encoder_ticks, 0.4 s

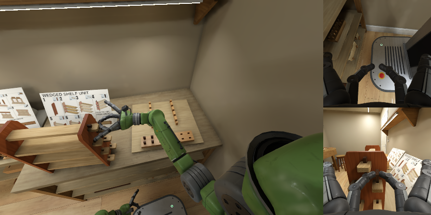R joints -14 -23 68 59 109 -75 33, 506 141 1101, 21 98 7, 98 -21 2, 126, tips 19 -102 130, 18 101 130, -18 10 146, -18 -10 146. L joints 35 -22 11 54 63 -91 -28, 182 92 544, 0 -71 -71, -100 0 0, 126, tips 18 100 131, 18 -101 130, -18 -13 146, -18 12 146. Torso joints 710. Base. Head -18 48. Camera 107 -24 1555, 64 -21 -74, -31 -95 0
1888,1789,2819,2716,3283,1194,2424,126,19,-102,130,18,101,130,-18,10,146,-18,-10,146,2452,1798,2177,2661,2769,1010,1730,126,18,100,131,18,-101,130,-18,-13,146,-18,12,146,710,0,0,2048,1843,2593

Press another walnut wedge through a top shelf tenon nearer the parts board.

1871,1791,2872,2706,3161,1172,2525,126,19,-101,130,18,101,131,-18,-4,139,-18,4,140,2452,1798,2177,2661,2769,1010,1730,126,18,101,131,18,-101,130,-18,-14,146,-18,13,146,710,0,0,2048,1843,2593
